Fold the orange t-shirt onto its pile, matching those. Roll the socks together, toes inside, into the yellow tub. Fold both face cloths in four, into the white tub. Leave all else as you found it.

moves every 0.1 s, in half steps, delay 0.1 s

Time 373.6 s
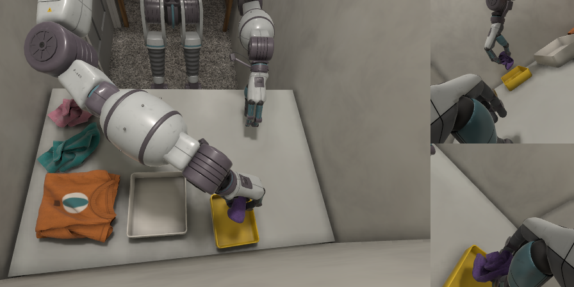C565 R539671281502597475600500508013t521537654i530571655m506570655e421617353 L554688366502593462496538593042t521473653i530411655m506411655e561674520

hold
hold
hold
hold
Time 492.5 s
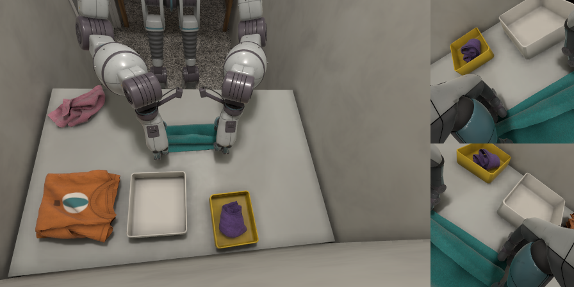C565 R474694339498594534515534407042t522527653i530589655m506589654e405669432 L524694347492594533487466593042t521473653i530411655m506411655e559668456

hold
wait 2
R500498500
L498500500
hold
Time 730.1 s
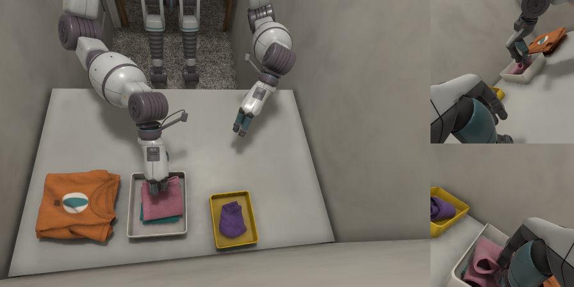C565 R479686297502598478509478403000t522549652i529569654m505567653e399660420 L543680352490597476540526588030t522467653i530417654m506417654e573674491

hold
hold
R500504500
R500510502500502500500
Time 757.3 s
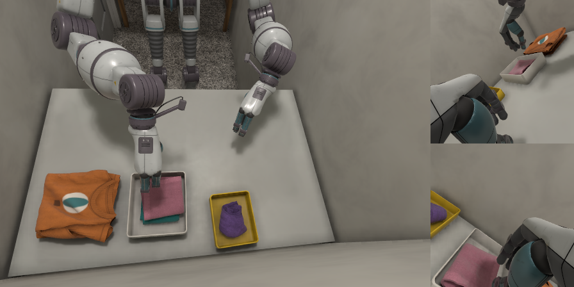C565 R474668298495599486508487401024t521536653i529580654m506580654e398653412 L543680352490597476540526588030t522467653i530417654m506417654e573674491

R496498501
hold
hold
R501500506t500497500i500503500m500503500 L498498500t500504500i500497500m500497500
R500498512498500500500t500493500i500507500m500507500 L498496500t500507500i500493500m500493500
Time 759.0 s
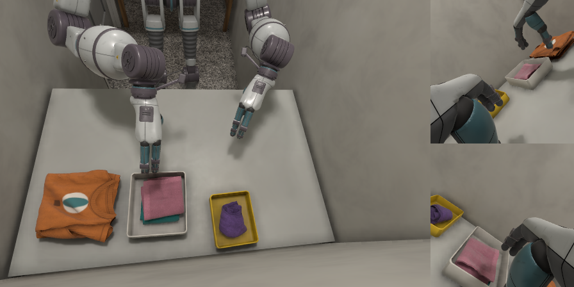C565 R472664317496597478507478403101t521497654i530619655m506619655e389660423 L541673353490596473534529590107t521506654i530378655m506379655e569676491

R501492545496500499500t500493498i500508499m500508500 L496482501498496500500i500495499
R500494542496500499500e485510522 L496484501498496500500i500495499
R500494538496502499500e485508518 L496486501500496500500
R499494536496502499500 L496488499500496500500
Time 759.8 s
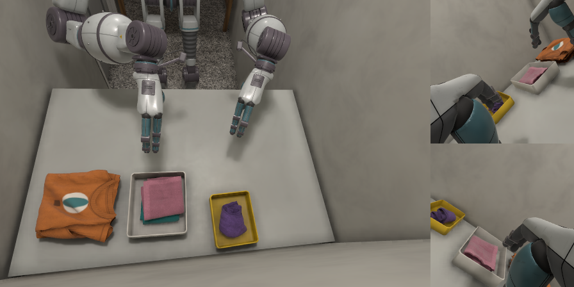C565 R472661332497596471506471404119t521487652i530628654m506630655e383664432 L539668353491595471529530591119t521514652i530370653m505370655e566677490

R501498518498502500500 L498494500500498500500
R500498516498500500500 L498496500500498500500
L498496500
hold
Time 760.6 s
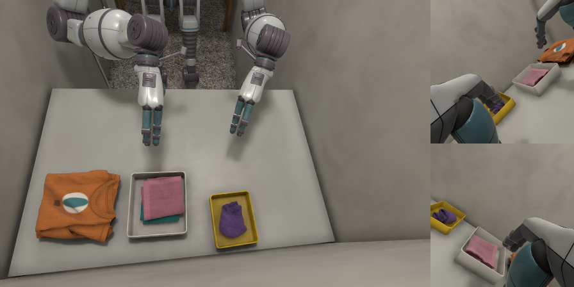C565 R472660337498595469505469405119t521487652i530628654m506630655e383665435 L539666353491595471527531591119t521514652i530370653m505370655e566677489

hold
hold
hold
hold
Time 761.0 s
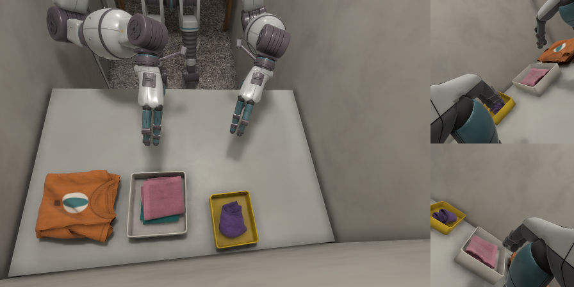C565 R472660337498595469505469405119t521487652i530628654m506630655e383665435 L539666353491595471527531591119t521514652i530370653m505370655e566677489

hold
hold
hold
hold
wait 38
done
